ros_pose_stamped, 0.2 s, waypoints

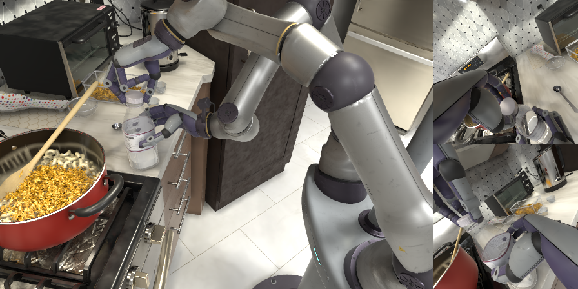R 593 -100 94, 87 35 -35, 38 -93 0, 62, tips 17 9 137, 26 87 138, 5 87 138, -15 87 134. L 597 -95 203, 12 5 -99, -98 -14 -12, 33, tips 16 -25 137, 25 -76 138, 5 -75 138, -11 -28 71. Camera 432 522 579, -3 -77 -64, -100 0 6
right_pose: {position: {x: 0.5929, y: -0.1001, z: 0.0944}, orientation: {x: -0.806, y: -0.159, z: -0.559, w: 0.109}}
right_gripper: {position: 0.0616}
right_thumb: {thumb_x: 0.0173, thumb_y: 0.0088, thumb_z: 0.1368}
right_index: {index_x: 0.0257, index_y: 0.0868, index_z: 0.1378}
right_middle: {middle_x: 0.0055, middle_y: 0.0870, middle_z: 0.1375}
right_ring: {ring_x: -0.0150, ring_y: 0.0873, ring_z: 0.1342}
left_pose: {position: {x: 0.5967, y: -0.0947, z: 0.2034}, orientation: {x: -0.753, y: 0.655, z: -0.028, w: 0.057}}
left_gripper: {position: 0.0334}
left_thumb: {thumb_x: 0.0158, thumb_y: -0.0255, thumb_z: 0.1370}
left_index: {index_x: 0.0247, index_y: -0.0762, index_z: 0.1375}
left_middle: {middle_x: 0.0055, middle_y: -0.0745, middle_z: 0.1375}
left_ring: {ring_x: -0.0110, ring_y: -0.0278, ring_z: 0.0709}

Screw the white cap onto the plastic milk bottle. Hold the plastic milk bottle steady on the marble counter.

right_pose: {position: {x: 0.5926, y: -0.1001, z: 0.0946}, orientation: {x: -0.806, y: -0.159, z: -0.560, w: 0.110}}
right_gripper: {position: 0.0471}
right_thumb: {thumb_x: 0.0163, thumb_y: 0.0198, thumb_z: 0.1368}
right_index: {index_x: 0.0267, index_y: 0.0810, index_z: 0.1371}
right_middle: {middle_x: 0.0045, middle_y: 0.0812, middle_z: 0.1358}
right_ring: {ring_x: -0.0161, ring_y: 0.0855, ring_z: 0.1340}
left_pose: {position: {x: 0.5993, y: -0.0931, z: 0.2033}, orientation: {x: -0.754, y: 0.655, z: -0.023, w: 0.042}}
left_gripper: {position: 0.0189}
left_thumb: {thumb_x: 0.0173, thumb_y: -0.0481, thumb_z: 0.1315}
left_index: {index_x: 0.0238, index_y: -0.0639, index_z: 0.1346}
left_middle: {middle_x: 0.0055, middle_y: -0.0640, middle_z: 0.1337}
left_ring: {ring_x: -0.0109, ring_y: -0.0282, ring_z: 0.0714}
